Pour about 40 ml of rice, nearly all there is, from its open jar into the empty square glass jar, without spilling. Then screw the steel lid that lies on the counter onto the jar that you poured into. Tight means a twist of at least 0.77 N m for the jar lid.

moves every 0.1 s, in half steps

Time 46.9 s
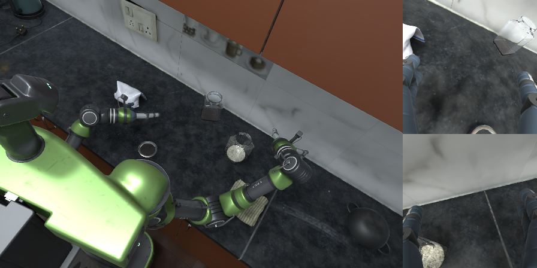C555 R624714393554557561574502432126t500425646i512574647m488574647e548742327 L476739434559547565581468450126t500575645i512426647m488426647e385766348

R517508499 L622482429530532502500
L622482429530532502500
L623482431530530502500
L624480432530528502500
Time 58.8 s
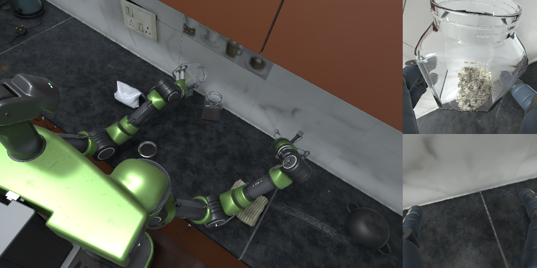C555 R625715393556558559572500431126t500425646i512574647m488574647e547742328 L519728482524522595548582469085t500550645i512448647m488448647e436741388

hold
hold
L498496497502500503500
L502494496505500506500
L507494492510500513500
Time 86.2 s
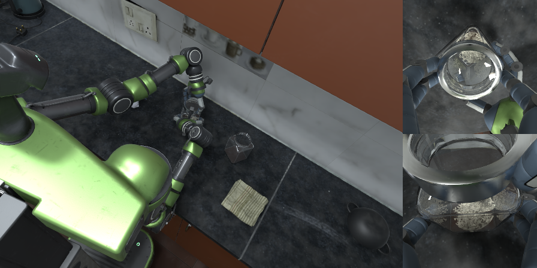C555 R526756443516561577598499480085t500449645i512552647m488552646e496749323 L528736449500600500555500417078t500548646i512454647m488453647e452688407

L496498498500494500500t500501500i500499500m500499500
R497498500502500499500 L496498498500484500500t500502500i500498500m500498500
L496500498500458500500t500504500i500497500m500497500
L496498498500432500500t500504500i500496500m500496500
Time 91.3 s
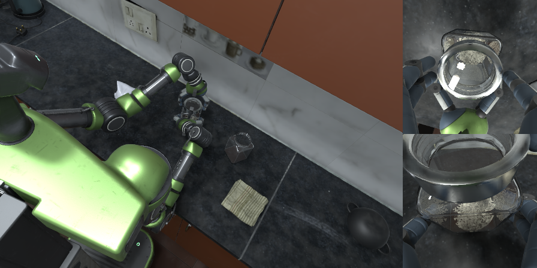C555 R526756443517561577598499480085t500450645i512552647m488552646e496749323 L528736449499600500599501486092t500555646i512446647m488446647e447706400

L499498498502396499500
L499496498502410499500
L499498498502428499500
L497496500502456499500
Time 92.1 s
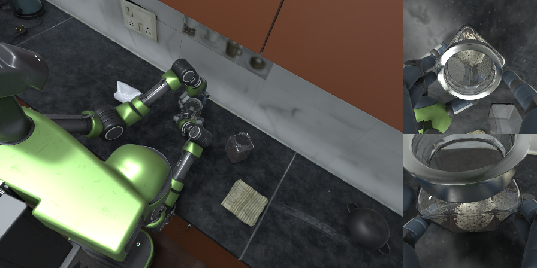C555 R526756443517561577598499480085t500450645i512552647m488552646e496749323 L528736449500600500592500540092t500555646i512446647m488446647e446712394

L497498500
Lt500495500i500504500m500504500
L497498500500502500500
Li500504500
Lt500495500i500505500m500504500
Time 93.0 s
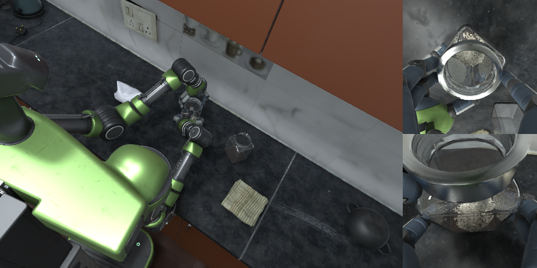C555 R526756443517561577598499480085t500450645i512552647m488552646e495749323 L528736449499600500594501534080t500549646i512452647m488452647e446712394

L496498498500558500500t500493500i500505500m500504500
L498498497500584500500t500488500i500508500m500506500
L496498498499604498500m500507500
L497498500499614498500t500488500i500508500m500507500
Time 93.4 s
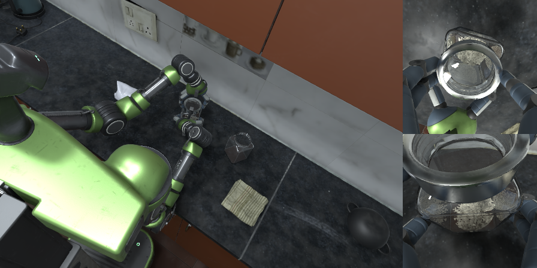C555 R526756443517561577598499480085t500449645i512552647m488552646e495749323 L528737449499600501599501488078t500548646i512453647m488453647e446708398

L496498498499618498500
L498498497499620498500i500509500
L498498497499610498500m500508500
L498498497497592500500
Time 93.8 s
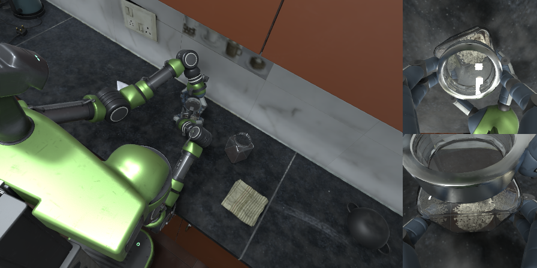C555 R526756443517561577598499480085t500449645i512552647m488552646e495749323 L528737449500600501572501431077t500547646i512453647m488453647e450697404

L496498495497564500500
L495498496500538500500
L495498496500516500500
hold
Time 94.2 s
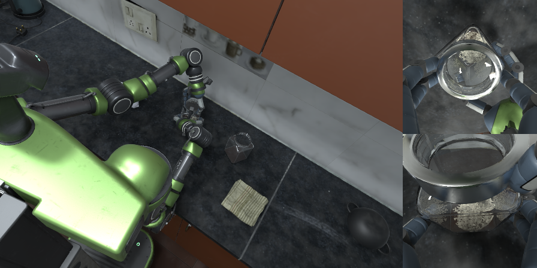C555 R526756443517561577598499480085t500449645i512552647m488552646e495749323 L528737449500600501555501417077t500547646i512453647m488453647e452688407

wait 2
Lt500492500i500507500m500506500
L496498498500498500500t500497500i500502500m500502500
L496498498500494500500t500501500i500499500m500499500
L496498498500484500500t500502500i500498500m500498500
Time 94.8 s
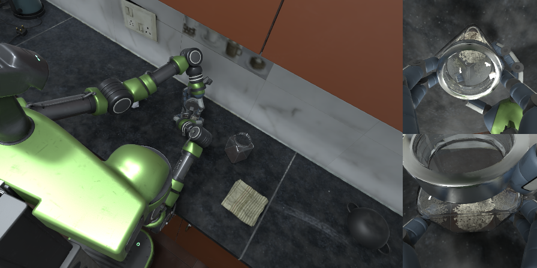C555 R526756443517561577598499480085t500449645i512552647m488552646e495749323 L528737449499600500556501417079t500548646i512452647m488452647e452688407

L496498498502458499500t500503500i500497500m500497500
L497498500502432499500t500504500i500496500m500496500
L497498500502410499500t500507500i500496500m500496500
L499496498499400498500m500497500
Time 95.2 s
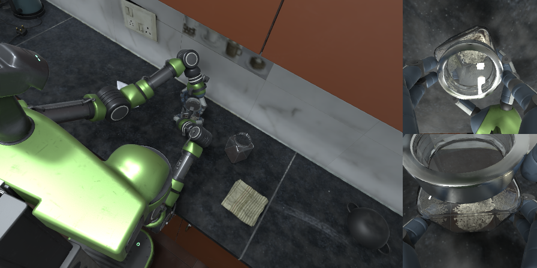C555 R526756443517561577598499480085t500449645i512552647m488552646e496749323 L528737449499600501579501438087t500552646i512448647m488448647e449698404

L498498497500396497500t500503500i500498500m500498500
L498498497500394497500
L498498497502394499500
L499496498502396499500
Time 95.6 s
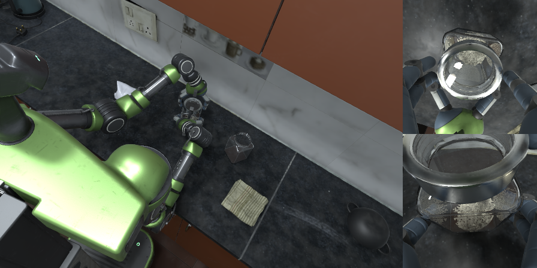C555 R526756443517561577598499480085t500449645i512552647m488552646e496749323 L527737449499600500600501493092t500555646i512446647m488447647e446708398

L499496498502410499500
L499498498500428497500
L497498500500456497500
L497498500500478500500
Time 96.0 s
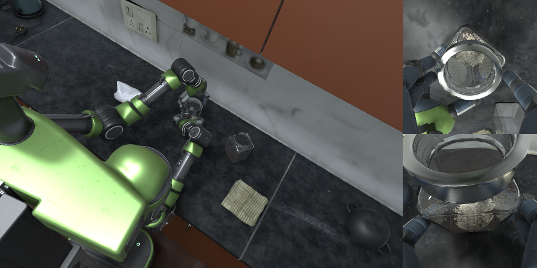C555 R526756443517561577598499480085t500449645i512552647m488552646e496749323 L528737449500600500593500537092t500555646i512446647m488447647e446712394

hold
hold
Rt500537495i500470497m500470497
hold
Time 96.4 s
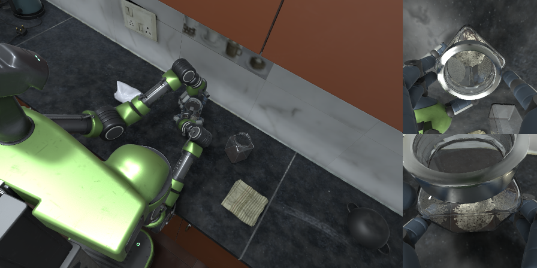C555 R526756443517561577598499480085t500450645i512552647m488552646e496749323 L528736449499600500592500540092t500555646i512446647m488447647e447712394

Lt500496500i500505500m500504500
hold
Lt500496500
L496500498500502500500t500496500i500505500m500504500
L498500497500504500500t500496500i500505500m500504500
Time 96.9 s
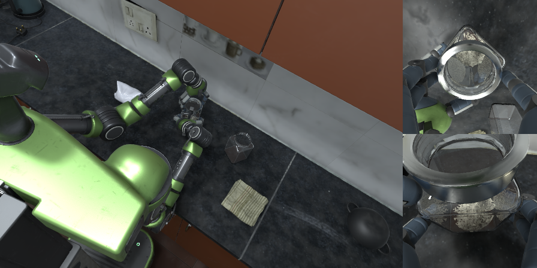C555 R526756443517561577598499480085t500450645i512552647m488552646e496749323 L528737449499600500592501539082t500551646i512452647m488451647e447712394

L496498498500506500500t500496500i500505500m500504500
L499498498500516500500t500501500i500499500m500504500
L497498500500534500500t500499500i500501500m500501500
L499498498499558498500t500494500i500504500m500503500
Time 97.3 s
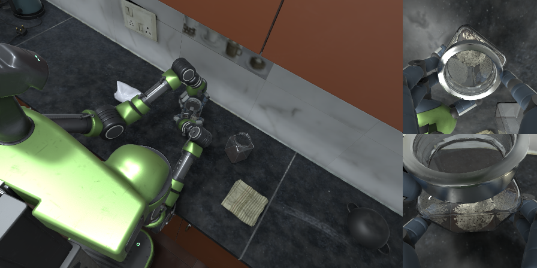C555 R526756443517561577598499480085t500450645i512552647m488552646e496749323 L528737449499600500596501528081t500550646i512452647m488453647e446711395

L496498498499584498500t500490500i500508500m500506500
L496498498499604498500t500489500i500509500m500507500
L496498498499614498500t500489500i500510500m500508500
L498498497499618498500
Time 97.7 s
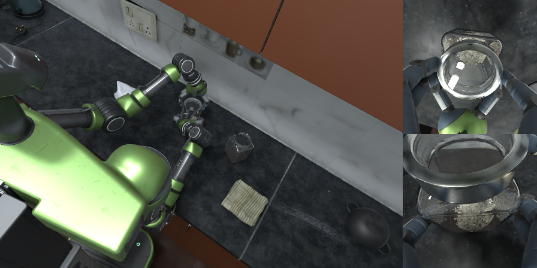C555 R526756443517561577598499480085t500449645i512552647m488552646e495749323 L527737449499600500596501472078t500548646i512453647m488454647e447706399

L498498497499618498500
L498498497499610498500
L498498497499592498500
L498498497499564498500
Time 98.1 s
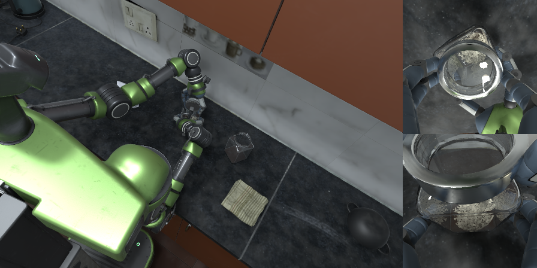C555 R526756443517561577598499480085t500450645i512552647m488552646e495749323 L528737449499600501564501423077t500548646i512453647m488454647e451693405

L498496497499536498500
hold
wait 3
Lt500495500i500505500m500504500
L496498498500498500500t500501500i500501500m500501500
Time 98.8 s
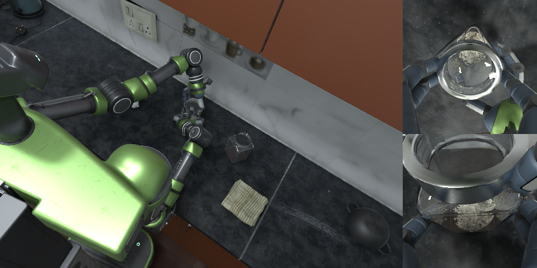C555 R526756443517561577598499479085t500450645i512552646m488552646e495749323 L528737449500600500556501417078t500548646i512453647m488453647e452688407

L496498498500494500500t500502500i500499500m500499500
L496498498500484500500t500503500i500497500m500497500
L496498498500458500500t500504500i500496500m500496500
L496498498500432500500t500505500i500494500m500494500
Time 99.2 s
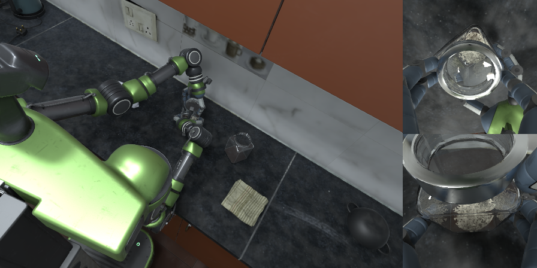C555 R526756443517561577598499480085t500449645i512552647m488552646e495749323 L528737449499600500560501420082t500550646i512451647m488451647e452691406

L496498498502406499500i500496500m500496500
L496498498500394497500
L498498497500386497500
L499498498500386497500
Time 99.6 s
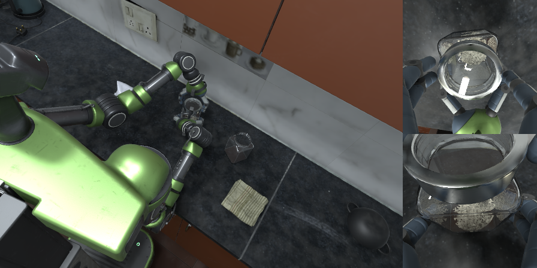C555 R526756443517561577598499480085t500449645i512552647m488552646e496749323 L527737449499600500594501467091t500555646i512447647m488447647e447704401

L499498498502400499500
L499498498502422499500
L499498498502452499500
hold
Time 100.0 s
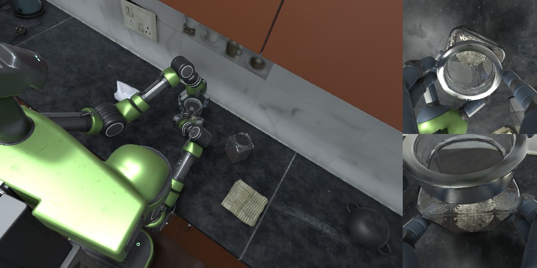C555 R526756443517561577598499480085t500449645i512552647m488552646e496749323 L528737449500600500599500515091t500555646i512447647m488447647e446710396

hold
L496498498500498500500
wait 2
Lt500496500i500505500m500504500
hold
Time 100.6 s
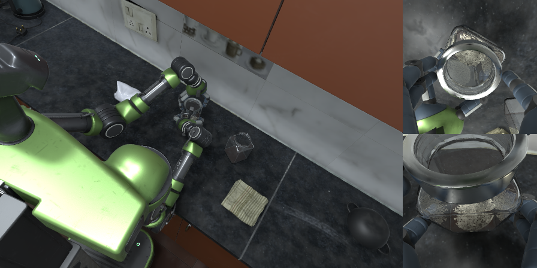C555 R526756443517561577598499480085t500449645i512552647m488552646e496749323 L528737449500600500598500519088t500553646i512448647m488448647e446711396

L497498500500502500500t500496500
L497498500500504500500t500496500i500505500m500504500
L497498500500506500500t500496500i500505500m500504500
L496498498500510500500t500496500i500505500m500504500
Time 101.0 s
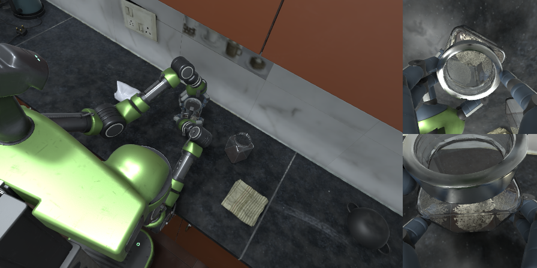C555 R526756443517561577598499480085t500449645i512552647m488552646e496749323 L528737449500600500599500516080t500549646i512452647m488452647e446711396

L496498498500524500500t500500499i500501500m500499500
L496498498500542500500t500487500i500510500m500509500
L499498498500564500500t500473496i500520498m500519498
L498498497500576500500t500463492i500528496m500528496
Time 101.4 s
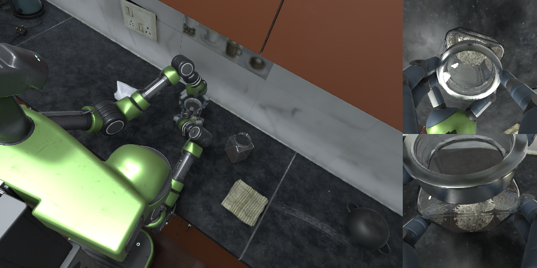C555 R526756443517561577598499480085t500449645i512552647m488552646e495749323 L528737449499600501600501497077t500548645i512454647m488453647e446709398

L498498497499574498500
L496498498499560498500t500464492i500530495m500530495
L496498498499544498500
L496496498499530498500
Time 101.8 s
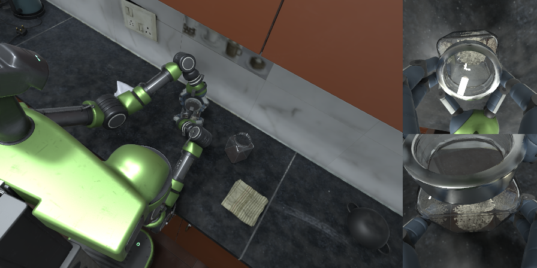C555 R526756443517561577598499480085t500449645i512552647m488552646e495749323 L528737449500600501591501460075t500546645i512454647m488454647e448704401

L496498498499522498500
L496498498500520500500
L496498498500520500500
L496498498500520500500
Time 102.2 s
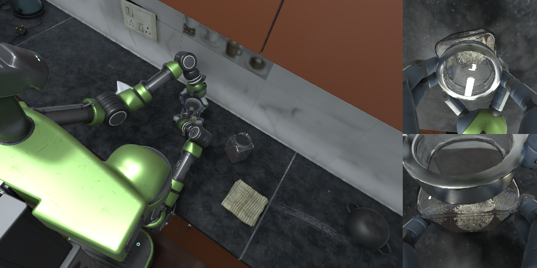C555 R526756443517561577598499479085t500449645i512552647m488552646e495749323 L528737449499600501586501450075t500546645i512454647m488454647e448701402

L496498498499520498500
L496498498499518498500
L496498498499520498500
L496498498500520500500
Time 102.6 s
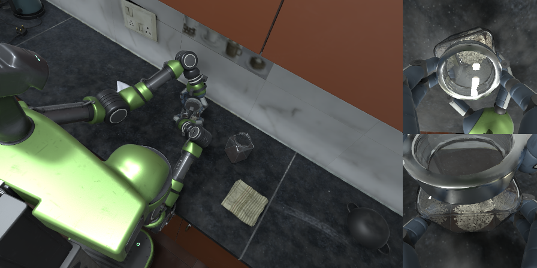C555 R526756443517561577598499479085t500449645i512552646m488552646e495749323 L528737449500600500581501441075t500546645i512454647m488454647e449699403

L496498498500520500500
L496498498500518500500
L496498498499516498500
L496498498499512498500
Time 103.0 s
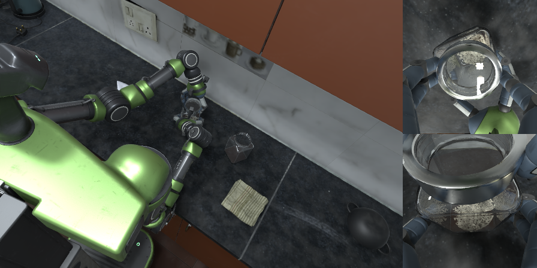C555 R526756443517561577598499479085t500449645i512552646m488552646e495749323 L528737449500600501575501434075t500546645i512454647m488454647e450697404

L496498498499510498500
L496498498500510500500
hold
L495498496500508500500
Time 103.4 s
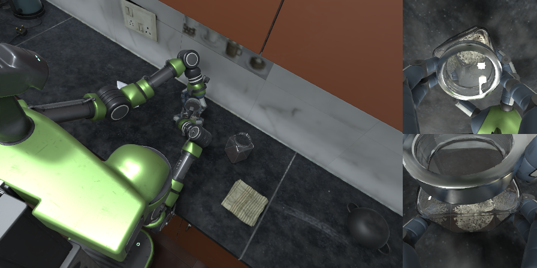C555 R526756443517561577598499479085t500449645i512552646m488551646e495749323 L528737449499600501573501431075t500546645i512454647m488454647e450695405

L495498496499508498500
L495498496499508498500
L496498498499508498500
L496498498500508500500
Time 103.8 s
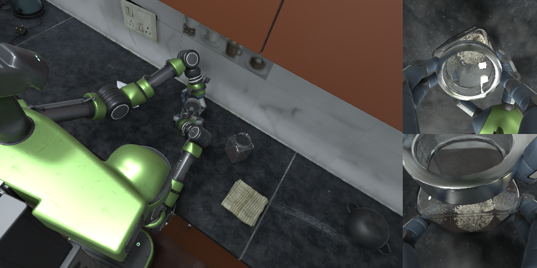C555 R526756443517561577598499479085t500449645i512552646m488551646e495749323 L528737449500600501570501429075t500546645i512454647m488454647e450695405

L496498498500508500500
L496498498500510500500
L496498498499512498500
L495498496499516498500
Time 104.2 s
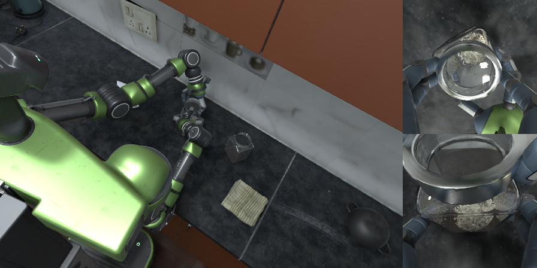C555 R526756443518561577598499478085t500449645i512552646m488551646e495749323 L528737449500600501568501426075t500546645i512454647m488454647e451693405

R496496498500500500500 L496498498500500500500
hold
Rt500539494i500472497m500472497
R499496498
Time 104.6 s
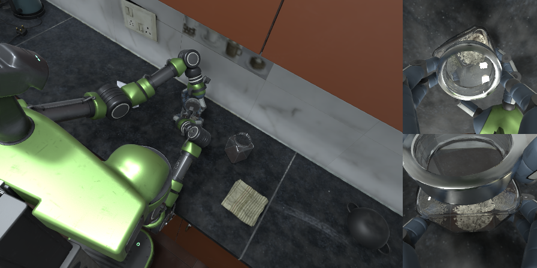C555 R526756443518561577597499477085t500449645i512551646m488551646e495749323 L528737449499600501569501427075t500546645i512454647m488454647e451694405

hold
hold
R498496497502498499500 L496498498500506500500
L496498498500510500500
L496498498500514500500
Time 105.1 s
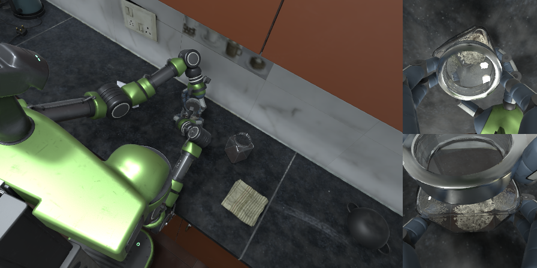C555 R526756443519561577597499477085t500449645i512552646m488551646e495749323 L528737449499600501568501426075t500546645i512454647m488454647e451693405

L496498498500516500500
L496498498500516500500
L494498499500516500500
L493498498
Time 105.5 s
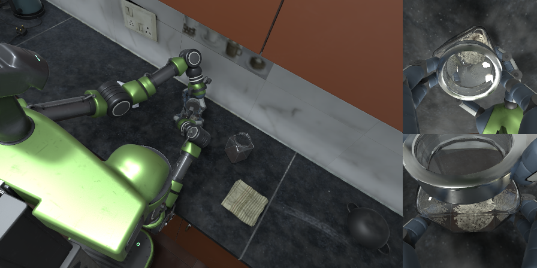C555 R526756443520561577597499476085t500449645i512552646m488551646e495749322 L528737449499600500564501423075t500546645i512454647m488454647e452691406

hold
hold
Lt500469494i500526496m500525496
Lt500487499i500511499m500511499
Lt500501500i500499500m500499500
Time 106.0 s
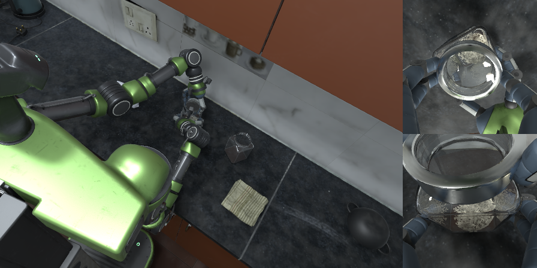C555 R526756443521561577597499475085t500449645i512552646m488551646e495749322 L528737449499600500563501422076t500547645i512454646m488454647e452691406

Lt500501500i500498500m500498500
Lt500502500i500496500m500497500
Lt500503500i500496500m500496500
Lt500510500i500490500m500489500
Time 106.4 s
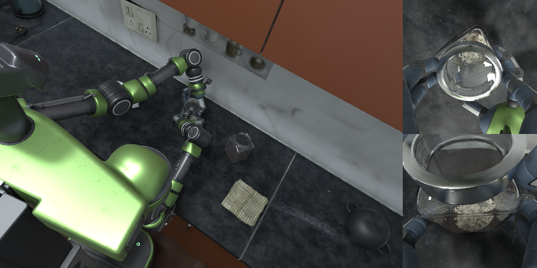C555 R526756442518561577597499478085t500449645i512552646m488551646e495749323 L528737449499600500561501421082t500550645i512451646m488451647e452690406

R497496500 Lt500517500i500487500m500487500
Lt500512501
hold
Lt500500501
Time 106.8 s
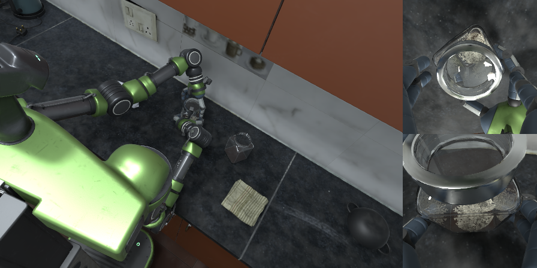C555 R526756443518561577598499478085t500449645i512552646m488551646e495749323 L528737449499600501560501420109t500564646i512438647m488438647e452690406

Lt500499500
Lt500499500
hold
L496494498
L496486498500494497500
L496476498500490497500
L490464500499482496500
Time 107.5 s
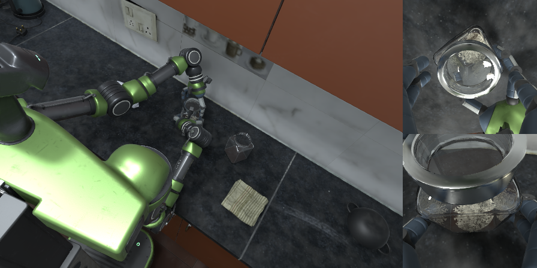C555 R526756443518561577598499478085t500449645i512552646m488551646e495749323 L528736449500600501562501422108t500563646i512438647m488438647e452691406

L482452503501476494500
L467448513503472488500
R496494498 L450448521506470478500
R497486500 L431456525508470471500
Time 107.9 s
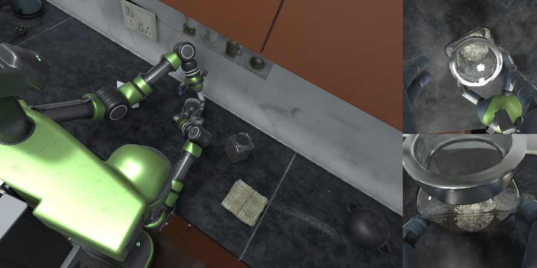C555 R526756443518561577598499478085t500449645i512552646m488551646e495749323 L524728451506600502573497431108t500563646i512438647m488438647e447699406

R499474498 L415462525509470465500
R509462505 L403470519508470464500
R524456512502496499500 L397478511506472462500
R547460525502494499500 L393484502506472462500
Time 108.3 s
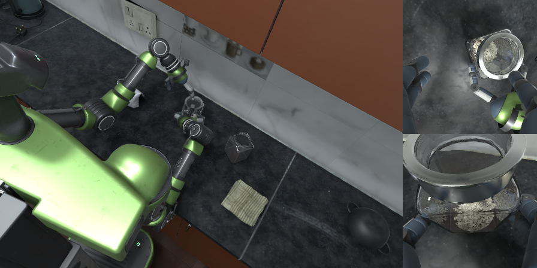C555 R527751444517561577598499479085t500449645i512552646m488551646e497749325 L510723455524597509581485444108t500563646i512438647m488438647e433716403

R571470536500490500500 L392488494506474462500
R589480547500488500500 L397490491506476462500
R601490553500486500500 L407492491504478466500
R595500551502488499500 L426494492504482472500
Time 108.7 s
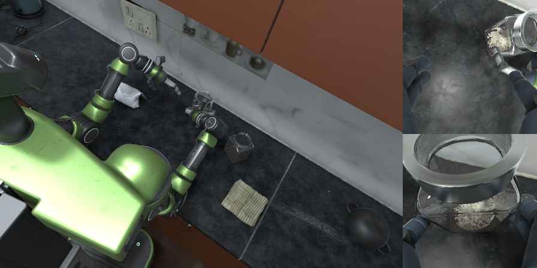C555 R540748451512561578599499485085t500449645i512552646m488551646e506744337 L494721454543589517584469455108t500563646i512438647m488438647e418731396

R580510542502490499500 L447496493503486480500
R558520529502492499500 L468496494
R535528516
R516528508
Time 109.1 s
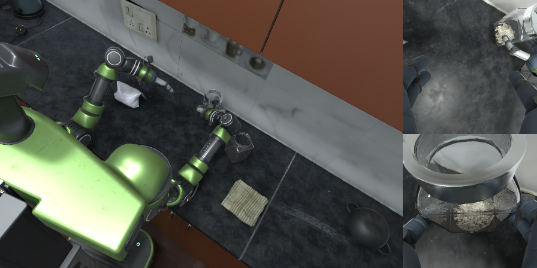C555 R551751457508561579600499491085t500449645i512552646m488551646e514739344 L488721454549585521583462460108t500563646i512438647m488438647e411736392

R504522502
R499514498
R498508497
hold
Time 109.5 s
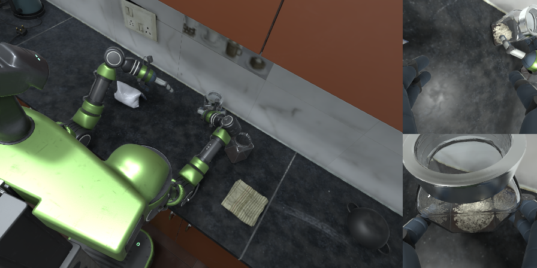C555 R552755458508561579600499491085t500449645i512552646m488551646e515739344 L488721454549585521583462460108t500563646i512438647m488438647e411736392

hold
hold
R499498498t500533496i500476498m500475499
R499502498500500500500t500514500i500490500m500489500
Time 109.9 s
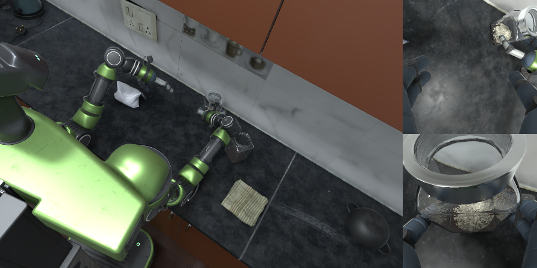C555 R552756458508561579600499491085t500449645i512552646m488552646e514739344 L488721454549585521583462460108t500563646i512438647m488438647e411736392

Rt500499500i500501500m500501500
Rt500498500i500502500m500502500
Rt500497500i500502500m500503500
Rt500496500i500503500m500503500
R496496495t500490500i500510500m500509500
